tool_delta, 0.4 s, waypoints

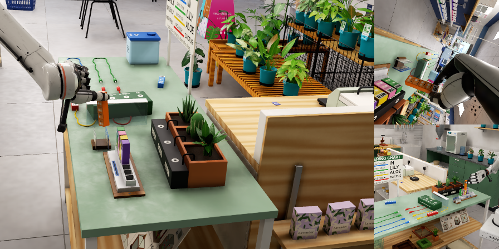R -222 552 1379, 63 37 68, -76 12 64, 8, tips 21 46 177, 22 87 178, 10 64 89, -14 61 80, -31 59 72. Base. Camera 773, 3 41 91, 100 -7 0

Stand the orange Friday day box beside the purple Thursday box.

R544412447535481533492t502526491i505475491m500500500r500500500l501500501 B500500500
